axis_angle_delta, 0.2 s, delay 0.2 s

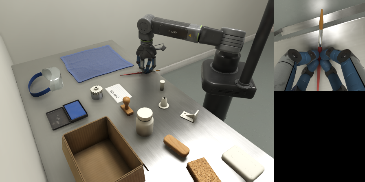R 462 243 17, 0 0 -100, 28 96 0, 6, tips 0 -11 146, 12 1 145, 1 11 145, -12 -1 145. Camera 314 1161 596, 17 -77 -61, -98 -21 -1

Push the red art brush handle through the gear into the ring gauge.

position: 0.2 0.1 4.6; rotation: 0.00 0.00 1.00 7.1; gripper: 0.0; thumb: 0.0 0.5 -0.3; index: -0.6 -0.4 -0.3; middle: -0.3 -0.6 -0.3; ring: 0.5 0.3 -0.2
